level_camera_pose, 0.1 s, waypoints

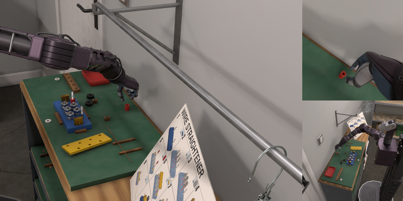R -64 765 1433, -6 99 13, 91 0 41, 13, tips 13 21 104, 13 58 105, 6 36 62, -8 34 55, -18 33 50. Base. Camera 841, 1 47 88, 100 -3 0
R484691608494599513591500541013t500500500i500500500m500500500r500500500l500500500 B500500500

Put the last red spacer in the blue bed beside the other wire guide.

R484692609495599513591500542014i500499500r500500499l501500500
